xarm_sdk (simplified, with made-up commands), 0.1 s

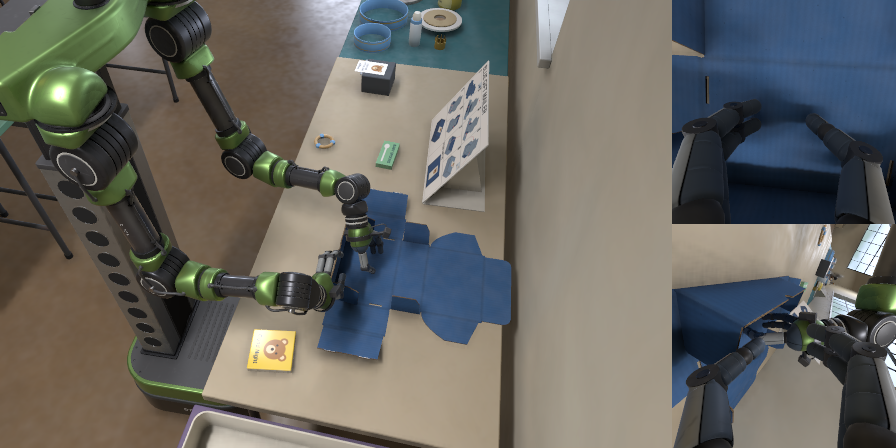R 525 -94 116, 20 92 -34, -33 39 86, 45, tips 0 -30 144, 12 33 146, -12 33 146. L 606 18 23, 34 6 -94, -6 -99 -9, 49, tips 0 33 145, 12 -33 147, -12 -33 147. Base. Camera 671 -911 1243, -12 64 -75, 99 17 -1
right.set_servo_cartesian([525.1, -93.8, 116.3, 111.6, 22.5, 176.2])
right.set_gripper_position(306)
right.move_thumb(0.0, -29.6, 144.3)
right.move_index(11.5, 32.8, 146.3)
right.move_middle(-11.5, 32.8, 146.3)
left.set_servo_cartesian([605.9, 17.9, 23.4, -174.5, -19.8, -5.5])
left.set_gripper_position(330)
left.move_thumb(0.0, 33.1, 145.5)
left.move_index(11.5, -33.0, 146.8)
left.move_middle(-11.5, -33.0, 146.8)
base.move(0.0, 0.0, 0.0)

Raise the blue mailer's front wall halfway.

right.set_servo_cartesian([512.8, -93.3, 120.6, 111.2, 21.6, 175.6])
right.set_gripper_position(372)
right.move_thumb(0.0, -39.6, 145.3)
right.move_index(11.5, 32.4, 146.7)
right.move_middle(-11.5, 32.4, 146.7)
left.set_servo_cartesian([603.2, 19.2, 13.7, -173.2, -18.9, -6.1])
left.set_gripper_position(371)
left.move_thumb(0.0, 38.6, 146.7)
left.move_index(11.5, -33.3, 146.9)
left.move_middle(-11.5, -33.3, 146.9)
base.move(-0.1, 0.2, 0.0)
